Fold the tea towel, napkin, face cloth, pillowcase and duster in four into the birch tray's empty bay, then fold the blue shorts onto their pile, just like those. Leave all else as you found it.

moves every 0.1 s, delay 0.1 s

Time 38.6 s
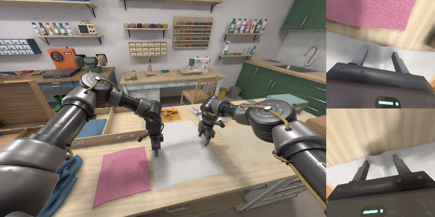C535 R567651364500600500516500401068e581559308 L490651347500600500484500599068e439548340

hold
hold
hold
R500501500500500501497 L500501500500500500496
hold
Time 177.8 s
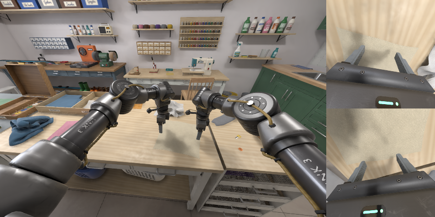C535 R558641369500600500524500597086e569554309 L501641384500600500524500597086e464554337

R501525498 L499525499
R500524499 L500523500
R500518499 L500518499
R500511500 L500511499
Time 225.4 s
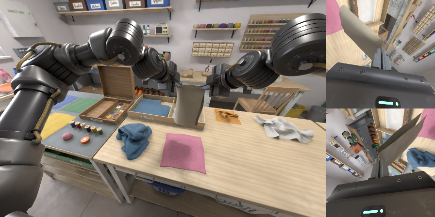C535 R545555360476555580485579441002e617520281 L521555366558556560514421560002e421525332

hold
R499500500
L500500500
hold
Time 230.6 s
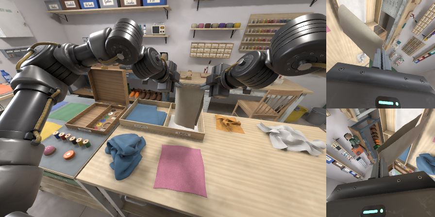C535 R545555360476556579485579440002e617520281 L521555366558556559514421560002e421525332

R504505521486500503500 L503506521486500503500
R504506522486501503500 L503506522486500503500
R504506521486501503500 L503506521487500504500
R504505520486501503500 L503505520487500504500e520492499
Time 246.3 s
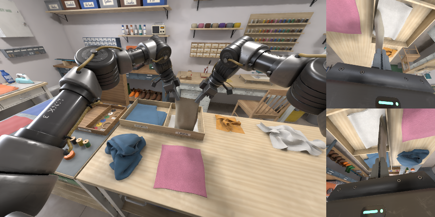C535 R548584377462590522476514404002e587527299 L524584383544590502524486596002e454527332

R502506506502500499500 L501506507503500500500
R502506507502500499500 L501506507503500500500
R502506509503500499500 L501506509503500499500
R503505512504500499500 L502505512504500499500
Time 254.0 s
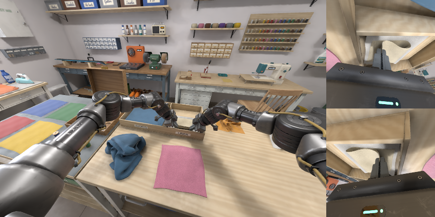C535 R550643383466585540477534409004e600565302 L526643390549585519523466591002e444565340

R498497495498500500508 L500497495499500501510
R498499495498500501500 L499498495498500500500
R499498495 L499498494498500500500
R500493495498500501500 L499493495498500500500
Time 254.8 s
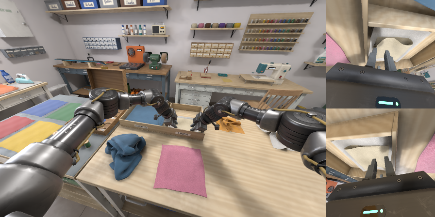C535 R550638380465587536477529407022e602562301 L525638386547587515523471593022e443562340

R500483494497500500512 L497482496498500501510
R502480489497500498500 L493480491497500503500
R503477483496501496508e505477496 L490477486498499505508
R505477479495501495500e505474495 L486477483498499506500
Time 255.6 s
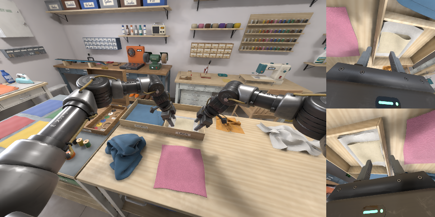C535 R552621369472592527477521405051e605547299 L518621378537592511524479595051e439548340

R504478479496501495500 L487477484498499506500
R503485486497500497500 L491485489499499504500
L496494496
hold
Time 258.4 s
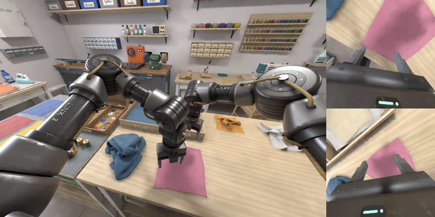C535 R537627352501600500584499446078e571535305 L509627312499600500599501516081e459533334

R488512496500483500500 L517513484500514500500e525506495
R487512496500482500500 L517513483500515499504
R487512496500483500500 L516512483500515499500
R488514496500483500500 L515513485500514500500
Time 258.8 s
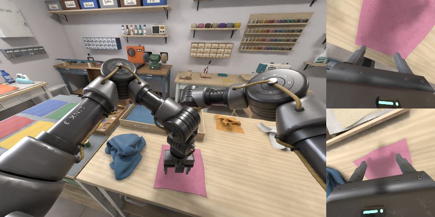C535 R532632351500600500595500468083e568537306 L516632305499600500600501496083e469536332

R492522497501489500500 L511521490500509500500
R497530499 L505530496
R500536500e502530506 L500536500
R500535501e501530505 L499535501
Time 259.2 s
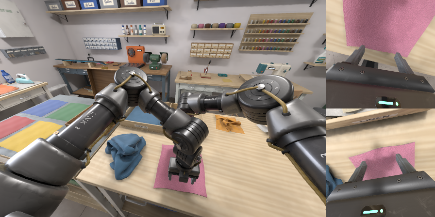C535 R529640350500600500599500483083e565542307 L520640301499600500599501483085e476543331

R500525500 L499525500
R500512500500500500500 L500513499
R500505499 L501505499
R500505499 L500504499
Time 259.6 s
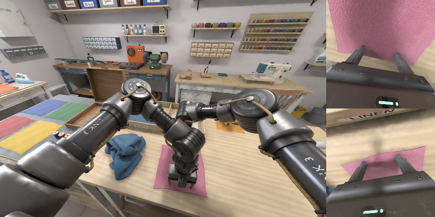C535 R529650350500600500599500483083e565550308 L520651301500600500599500483085e477551331

L500503500
R500503500500500500503
R500502500500500500503
R500502500500500500503
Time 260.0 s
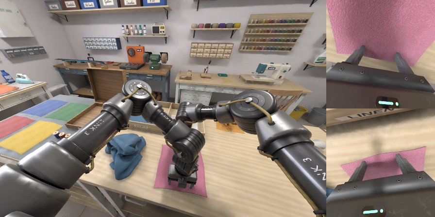C535 R529651350500600500599500483083e565551309 L520651301500600500599500483085e478552332

hold
R500502500499500500497
R500502500499500500490
hold
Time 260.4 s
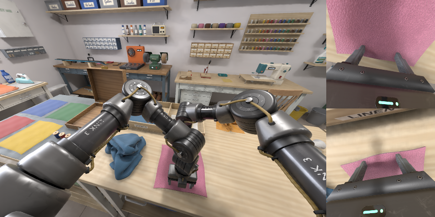C535 R529651350500600500599500483077e565551309 L520651301500600500599500483085e478552332

R501502500500500500509
hold
hold
hold
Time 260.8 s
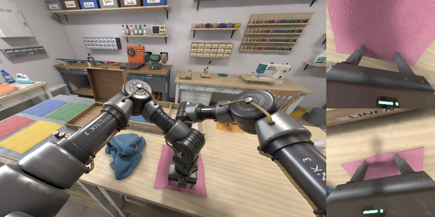C535 R529651350500600500599500483084e565551309 L520651301500600500599500483085e478552332

R501502500500500500490 L500502500500500500494
R501502500500500500490
R501502500500500500490
hold
R501502500500500500494 L499502500500500500495
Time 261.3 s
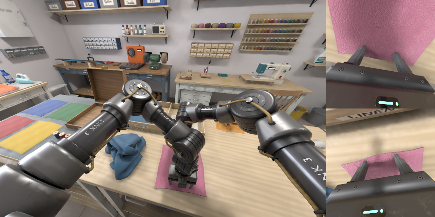C535 R529651350500600500599500483075e565551309 L521651301500600500599500483079e478552331

hold
hold
R500501500
R500501500500501499497 L500501500499500501496
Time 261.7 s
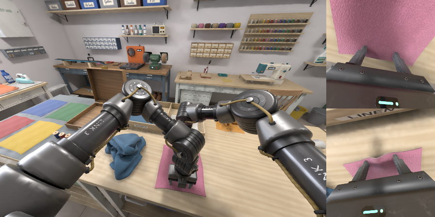C535 R529651350500600500599500484069e565551309 L520651301500600501599500483074e478552331

hold
R500502500500500500500
R500502500499500500497 L500502500500500500497
L500502500500500500496
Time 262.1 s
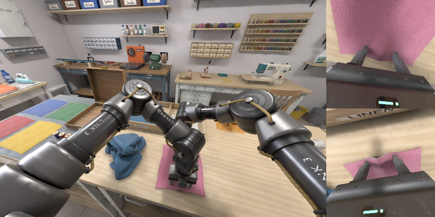C535 R529651350500600500599500483063e565551309 L521651301500600500599500483068e478552331

R501502500500500500500
hold
hold
R500502500500500500496 L499502500500500500497
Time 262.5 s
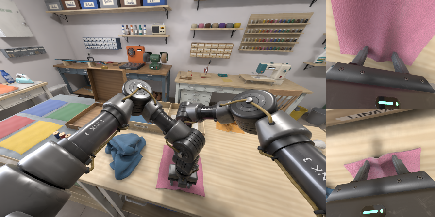C535 R529651350500600500599500483063e565551309 L521651301500600500599500483067e478552331

L499502500500500500506
L499502500500500500490
R501502500499500500497 L499502500500500500497
R501502500499500500496
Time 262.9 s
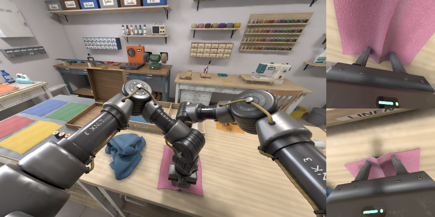C535 R529651350500600500599500483059e565551309 L520651301500600500599500483054e478552331

hold
hold
R500502500500500500497 L500502501499500501496
R500502500500500500496
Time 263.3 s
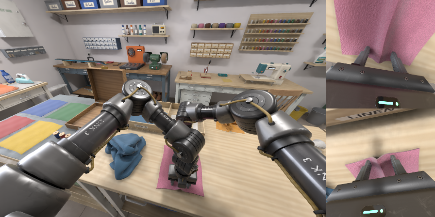C535 R529651350500600500599500483055e565551309 L520651301500600501599500483060e478552331

L500502500500500500496
hold
hold
R501501500500500500497 L499501500500500500496
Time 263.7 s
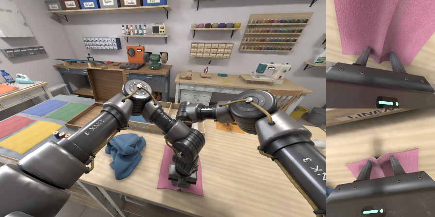C535 R529651350500600500599500483052e565551309 L521651301500600500599500483056e478552331

hold
L500502500500500501496
R500502500
hold
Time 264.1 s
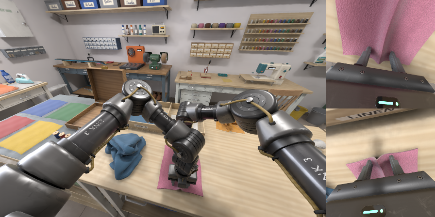C535 R529651350500600500599500483049e565551309 L520651301500600500599500483052e478552331

hold
R500502500500500500496 L499502500499500500496
hold
hold
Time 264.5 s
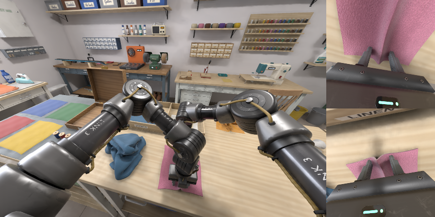C535 R529651350500600500599500483045e565551309 L520651301500600500599500483048e478552332

hold
R501501500500500499497 L499502501500500500496
R501502500500500499497
R500502500500500500496 L500502500500499500496
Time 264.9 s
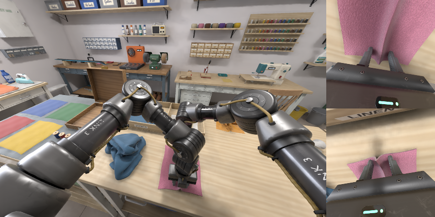C535 R529651350500600500599500483042e565551309 L520651301500600500598500483044e478552332

hold
L500502500
hold
hold
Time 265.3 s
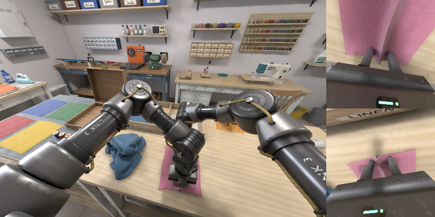C535 R529651350500600500599500483038e565551309 L520651301500600500599500484041e478552332

hold
R501502500500500500496 L500502500500500500496
hold
hold
hold
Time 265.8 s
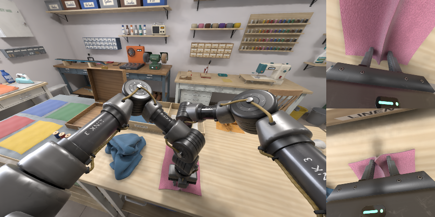C535 R529651350500600501599500483034e565551309 L521651301500600500599500483037e478552331

R500502500499500500496 L499502500500500500496
hold
hold
L500502500499500501497
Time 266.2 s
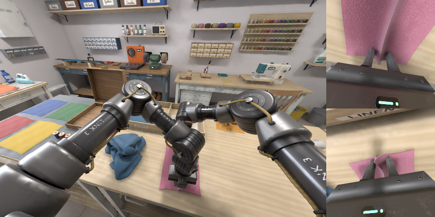C535 R529651350500600500599500483031e565551309 L520651301500600501599500483033e478552332

R501501500500500500497 L500502500499500501496
hold
L499502501500500500500
R500502500500501499497 L499501501500500500497
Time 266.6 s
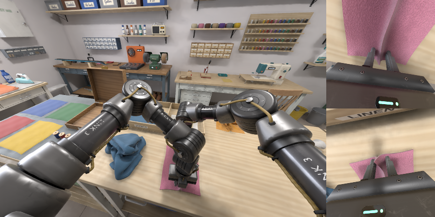C535 R529651350500600500599500484028e565551309 L521651301499600500599500483029e478552331

R500502500500501499496 L499502500500500500496
R500502500500500500500 L500502500
hold
hold
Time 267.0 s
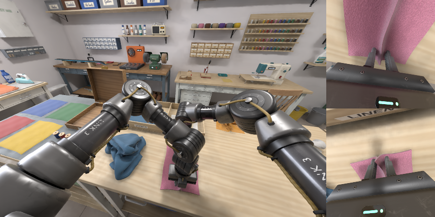C535 R529651350500600500599500483024e565551309 L521651301500600500599500483026e478552331

R501502500500500500497 L500502500500500500497
R500502500500500500497 L500502500500500500496
hold
hold
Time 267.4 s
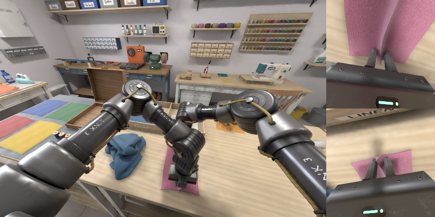C535 R529651350500600500599500483021e565551309 L521651301500600500599500483022e478552331

R501502500500500500495 L499501500500500500496
hold
hold
R500502500499500500497 L500502500500500500496
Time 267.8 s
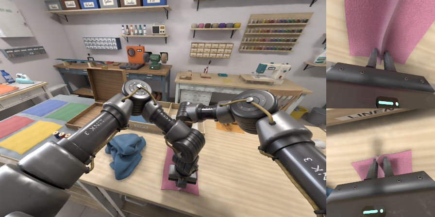C535 R529651350500600500599500483017e565551309 L521651301500600500599500483019e478552331

hold
hold
R501502500500500499496 L500502500499500501495
hold
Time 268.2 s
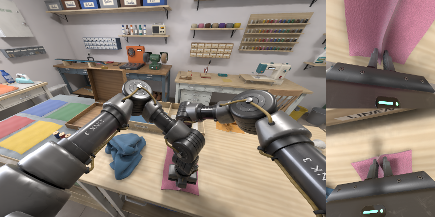C535 R529651350500600500599500483011e565551309 L521651301500600501599500483011e478552331

hold
R501502500500501500497 L499501501500500500500
L499502500500500500497
hold
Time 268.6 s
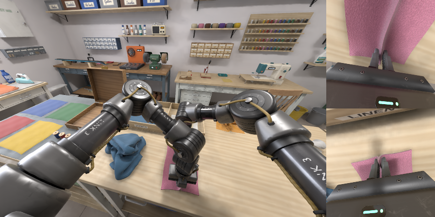C535 R529651350500600500599500483007e565551309 L520651301500600500599500483007e478552331

L500502500
hold
R501501500500500500497 L500502500500500500497
hold
hold
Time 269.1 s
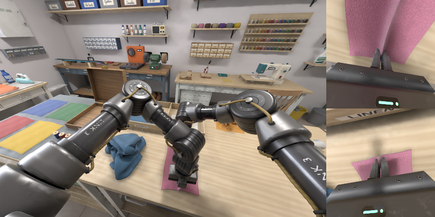C535 R529651350500600500599500483005e565551309 L521651301500600500599500483005e478552331

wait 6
R501493500 L500493500
R501484500 L500484500e498483499
R500477500 L500478500
R499475500 L499476500
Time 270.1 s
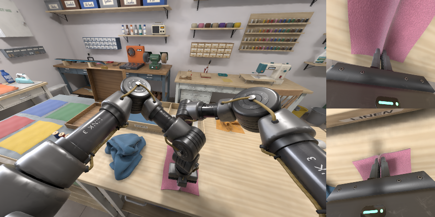C535 R529648350500600500599500483005e565549308 L520648301500600500599500483005e477549331

R498474500 L497473500
R497471502500501500500 L494470502500501500500
R496469503 L493469503500502500500
R495470503500502500500 L492470503
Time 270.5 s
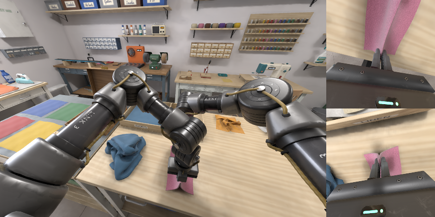C535 R528635350500600500598500482005e565540307 L519635301500600500598500482005e473538330

R494477503500502501500 L490477503500502501500
R491484503500503502500 L488484504500503501500
R491489504500503503500 L487490505499503500500
R491490505501503504500 L486490506499503500500
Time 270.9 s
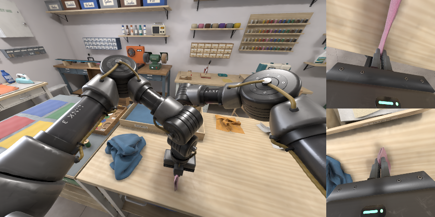C535 R525628352498600500598502479005e564537306 L515628303500600501598501479005e469533331

R491490505501503504500 L486490506
R491490504501502503500 L487490505500502500500
R494493502500501502500 L492494502500502500500
L496497501
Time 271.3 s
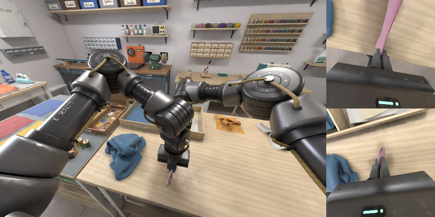C535 R522624353494600501597506476005e564536305 L510624305500600500597500476005e462530332

hold
hold
hold
hold
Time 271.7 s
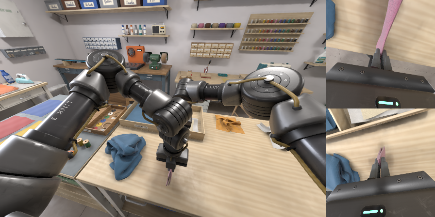C535 R522624353494600501597506476005e563536305 L509624305500600500597500476005e460529332

R499500500
L500501499
L500501499
hold
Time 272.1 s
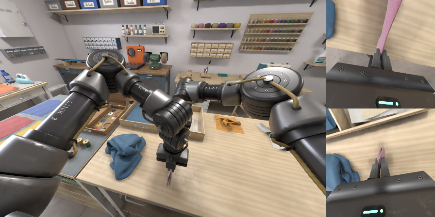C535 R522624354494600501597506476005e563536305 L509624305500600500597500476005e461530332

hold
hold
B495500500
B482500500
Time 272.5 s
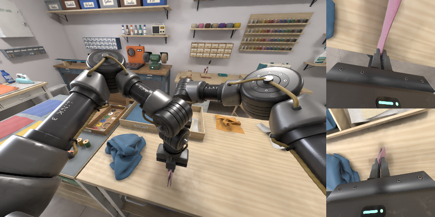C535 R522624354494600501597506476005e563536305 L509624305500600500597500476005e461530332

B466500500
B455500500
R498495492502501500500 B454500500
B460500500
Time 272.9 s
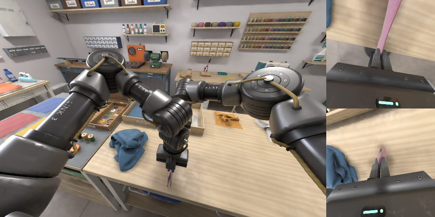C535 R521624353494600501597506476005e564535307 L509624304500600499597500476005e461529333

B476500500
hold
hold
hold
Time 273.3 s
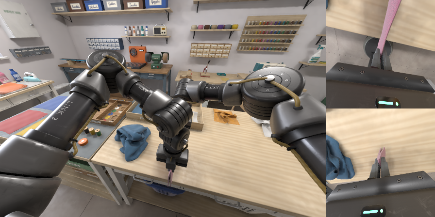C535 R522624354494600502597507476005e564536306 L509624305500600500597500476005e461530332

hold
hold
hold
hold
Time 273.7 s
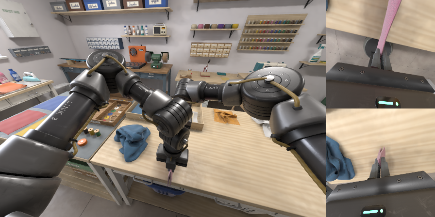C535 R522624354494600502597507476005e564536306 L509624306500600500597500476005e461530333

hold
hold
hold
hold
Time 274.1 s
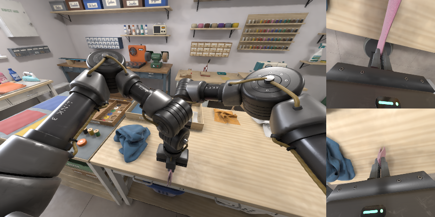C535 R522624353494600502597507475005e564536305 L509624305500600500597500476005e461530331

hold
hold
hold
hold
